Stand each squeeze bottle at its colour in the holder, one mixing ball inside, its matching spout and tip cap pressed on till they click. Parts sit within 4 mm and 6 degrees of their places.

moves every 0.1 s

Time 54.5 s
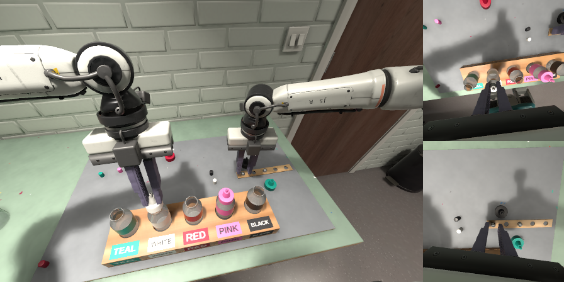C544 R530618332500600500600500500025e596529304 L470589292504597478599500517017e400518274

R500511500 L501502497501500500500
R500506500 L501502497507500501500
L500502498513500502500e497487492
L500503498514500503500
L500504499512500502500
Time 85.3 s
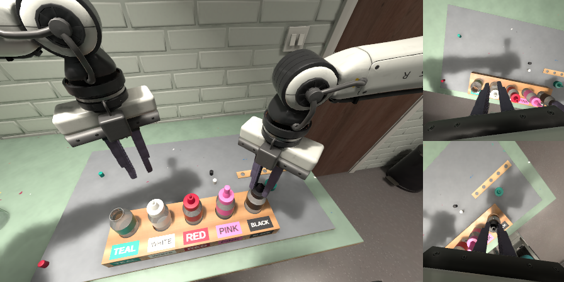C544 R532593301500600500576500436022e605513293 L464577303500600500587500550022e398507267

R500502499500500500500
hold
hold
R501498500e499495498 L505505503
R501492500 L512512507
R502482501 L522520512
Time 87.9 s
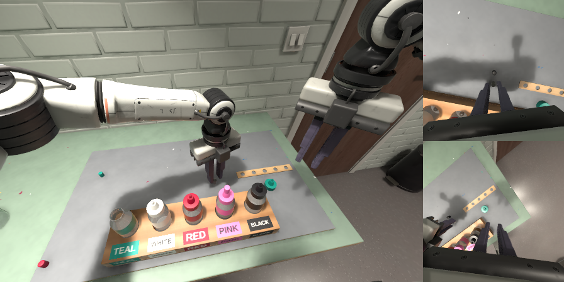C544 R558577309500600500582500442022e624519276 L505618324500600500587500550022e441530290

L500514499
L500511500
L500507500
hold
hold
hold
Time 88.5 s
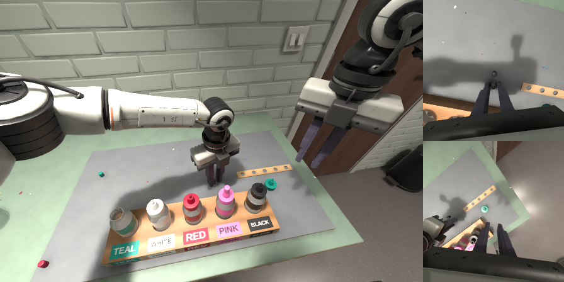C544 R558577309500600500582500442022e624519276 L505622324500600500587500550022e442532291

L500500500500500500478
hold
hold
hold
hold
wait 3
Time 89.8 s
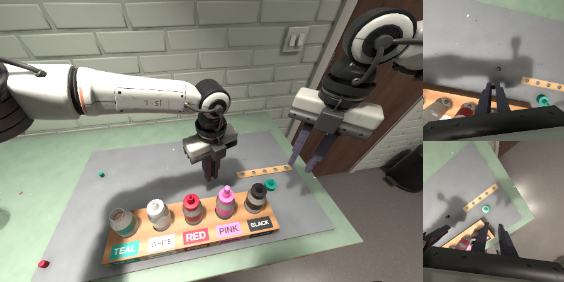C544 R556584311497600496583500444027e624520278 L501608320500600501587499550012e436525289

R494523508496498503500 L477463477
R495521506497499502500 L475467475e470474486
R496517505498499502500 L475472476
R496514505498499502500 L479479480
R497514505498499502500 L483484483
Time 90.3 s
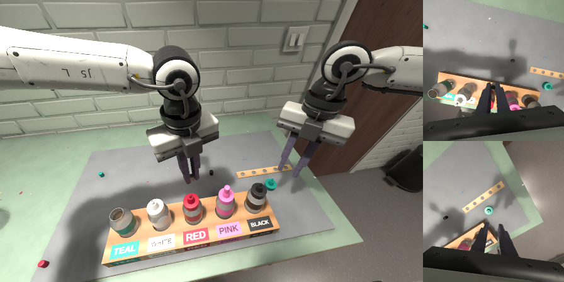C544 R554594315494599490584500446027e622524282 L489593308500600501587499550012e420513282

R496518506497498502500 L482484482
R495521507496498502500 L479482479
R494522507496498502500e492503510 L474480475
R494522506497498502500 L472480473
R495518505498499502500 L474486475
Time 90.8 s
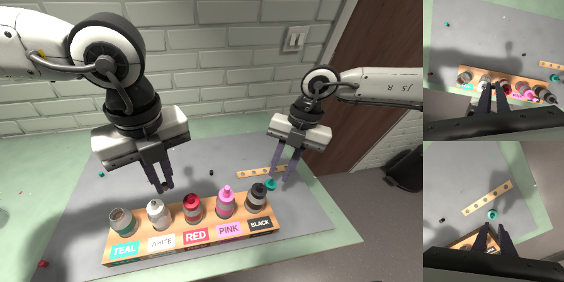C544 R551605318491598483586499449027e618526287 L477583297500600501587499550012e406507273

R497514504498499502500 L479493479e479495483
R498510504 L487501487
R499506502499500501500 L494506494
L498505498
L500502500
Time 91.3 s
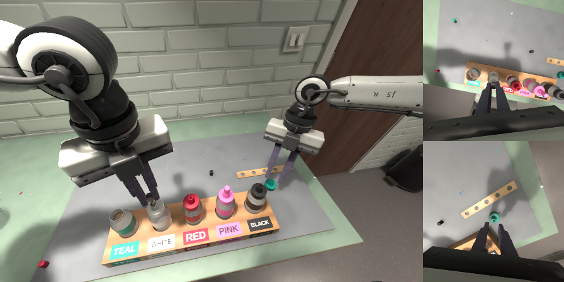C544 R550610319489597480587500450027e617529289 L471583290500600500587500550012e399507268

hold
hold
hold
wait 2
R500505501 L500502500
R499511501 L500505499
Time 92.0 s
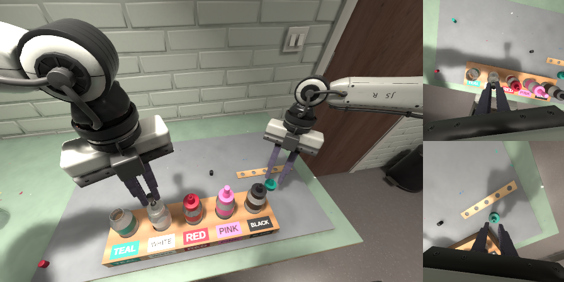C544 R550611320489597480587500450027e617529289 L471584291500600500587500550012e400507268

R499518500 L500507499
R500520500 L500507500
R501516500 L500507500
R500511500 L500507500
R500505500
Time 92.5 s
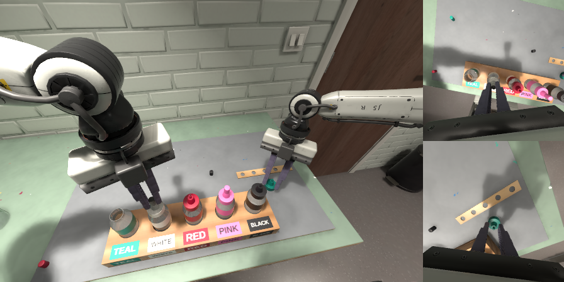C544 R550619320489597480587500450027e616532290 L471587290500600500587500550012e399509269

L500502500
hold
hold
R500502500500500500473 L500502500500500500510
L500502500500500500508
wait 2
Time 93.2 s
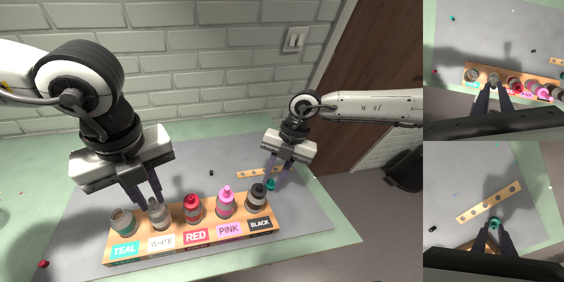C544 R550619320489597481587500450025e616532290 L471588290500600500587500550020e400509269

hold
hold
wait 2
L500496500
L500489500
L500487501
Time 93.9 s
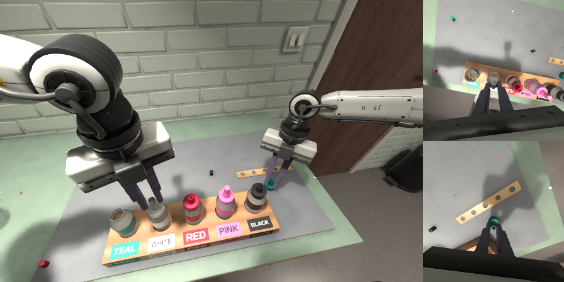C544 R550619320489597481587500450016e616532290 L471586290500600500587500550020e399508269

L500493501
hold
hold
L500500500500500500480
hold
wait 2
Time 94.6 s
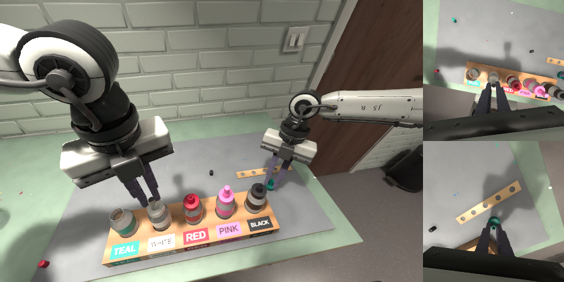C544 R550619320489597481587500450016e616532290 L471584290500600501587500550002e399507268

L501503500
L501504500
L500503500
L499502500499500500500
hold
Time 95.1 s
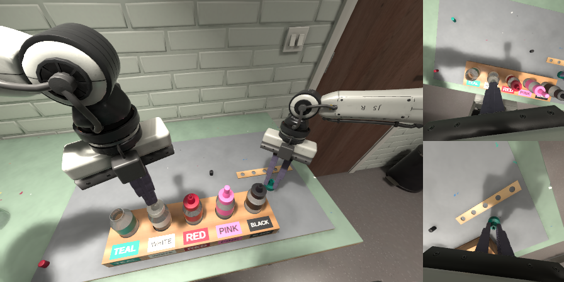C544 R550619320489597481587500450016e616532290 L471584290500600500587500550000e399508269

hold
L499510500
L498517499
L497520498e499505502
hold
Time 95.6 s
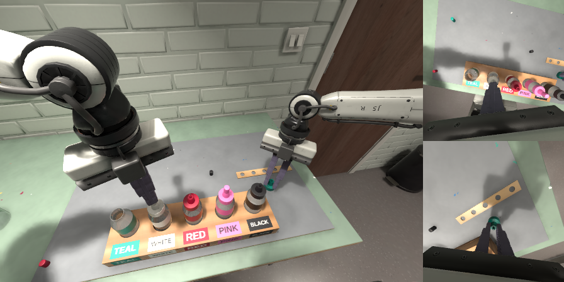C544 R550619320489598481587501450016e615532291 L471585291501600501587499550000e399508269

L498511499
L499503500
L500502500
L500502500
hold
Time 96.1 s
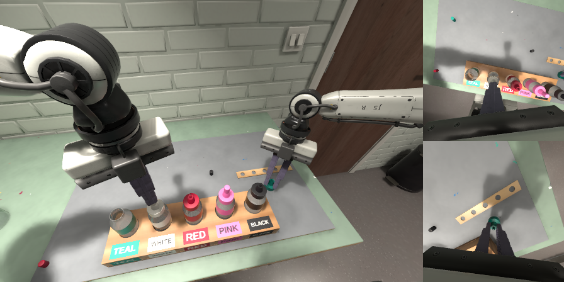C544 R550619320489597481587500450016e616532290 L471584290500600500587500550000e400508269

hold
R499493500 L498497501500500500525
R498483499 L497493502
R494468498 L491490505
R489457496499501500500e497482499 L485492510
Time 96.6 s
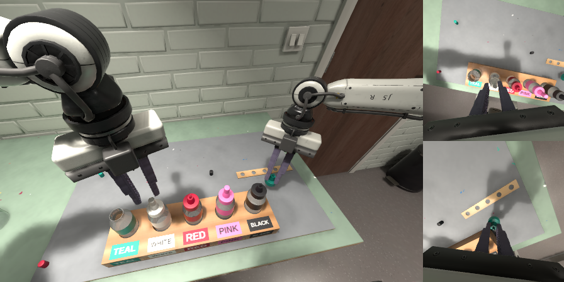C544 R549611319488597481586500450016e616530289 L469582291500600500587500550025e398507267

R481454493498502500500e493479502 L476499515
R473457491498503501500e488481506 L470507519
R465463488498503501500e483484510 L468513521
R460469486497504501500e479484512 L468515521
R456475485497505502500e475484513 L468517520
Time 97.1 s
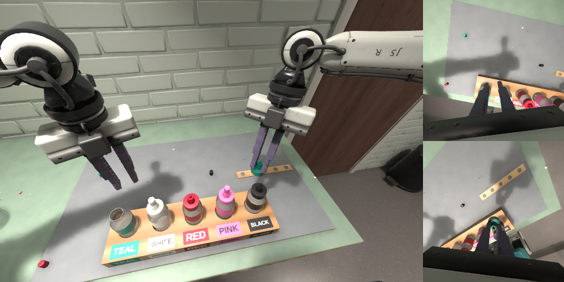C544 R530587313486597478583499444016e608519293 L452586303500600500587500550025e390513262

R453479484497505503500e473486513 L469519520
R451485483497505503500e470488514 L469520520
R450488484497505503500e468490514 L470520520
R450489484498505503500e467491512 L470520520
R450490483498505503500e466491510 L470520520
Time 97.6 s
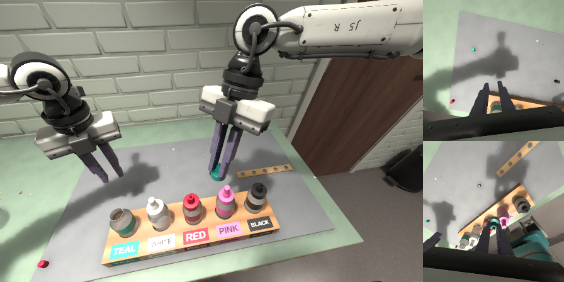C544 R503579304480595475577500436016e591512301 L435597314500600499587500550025e384521260

R450490483497505503500e465491509 L469520520
R450490483497505503500 L470520520
R450491483498505503500 L470520520
R450492484498505503500 L470520519
R449494483498505503500e461495501 L471520519
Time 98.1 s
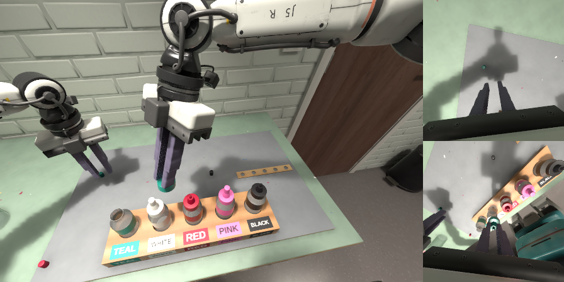C544 R475575295473592473571499429016e570508305 L418609325500600499587500550025e383528260

R449498483497505503500e461496499 L473519519
R451505484498505503500 L477516515
R455513485498505503500 L482512512
R465522489499504503500 L488508508
R478528494499503502500 L493504505
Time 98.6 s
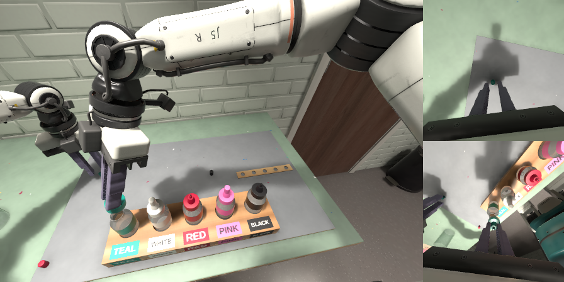C544 R452581287468590472565499424016e549510304 L408616331500600500587500550025e384532262

R490524498 L497502503
R497516499
hold
R500502500
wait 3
R501500500
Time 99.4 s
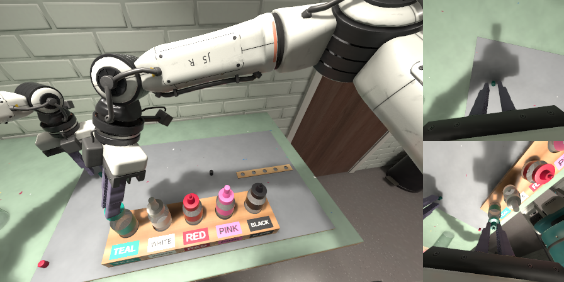C544 R450587286467590472564500423016e546513305 L408616332500600500587500550025e384533262

hold
hold
hold
R500503501 L500507499
R500505501 L500513499
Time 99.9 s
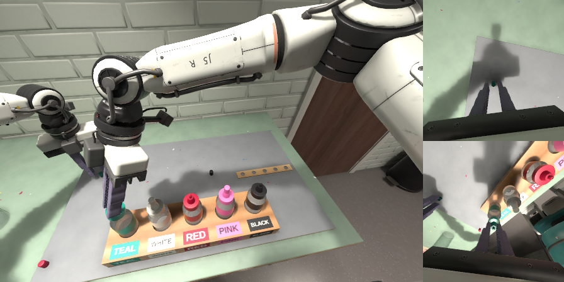C544 R450588287467590472564500423016e546514305 L408618332500600500587500550025e384533263

R498504499500500501500 L500514500
R497502498501500500500 L501511501
R498502498505500495500 L501507500
R498503498509500490500
R498504498510500489500
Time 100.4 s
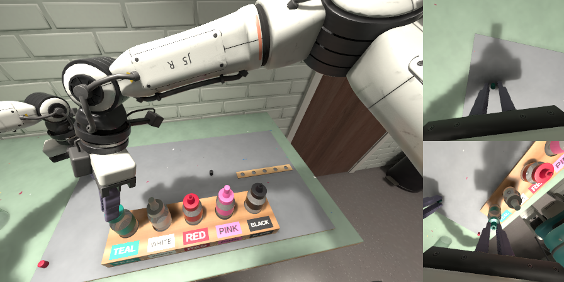C544 R449590286475595480564500424016e541510303 L408622332500600500587500550025e384535263

R499506499508500490500
R500506500505500494500
R500505500
R500503500
hold
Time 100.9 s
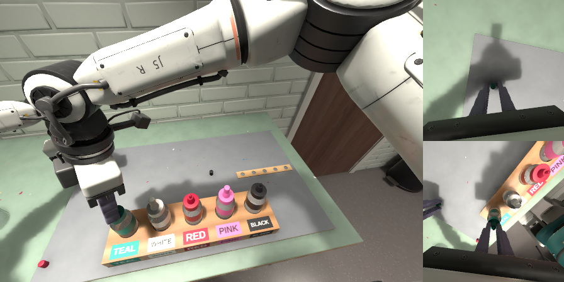C544 R449592286482597486564501423016e533508299 L408622332500600500587500550025e384535263

L499500500
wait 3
R500502500500500500510 L500500500500500500475
R500502500500500500506
hold
hold
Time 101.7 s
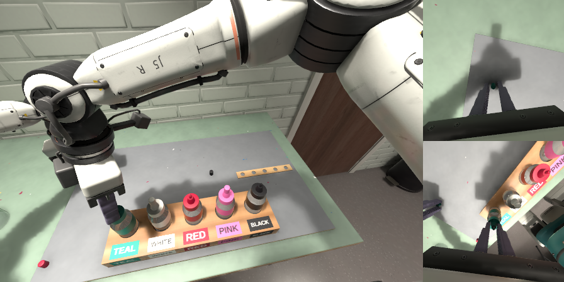C544 R449592286482597486564501423026e533508298 L408622332500600500587500550025e384535263

hold
hold
R501507500
R502514500
R503518500e498504501
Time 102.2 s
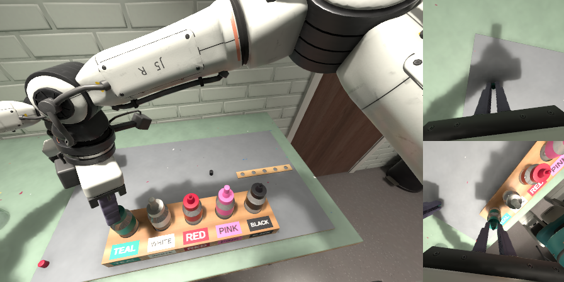C544 R449592286482597486564501423022e533508299 L408622332500600500587500550012e384535263

R503520500
R502516500
R501507500
R500502500
hold
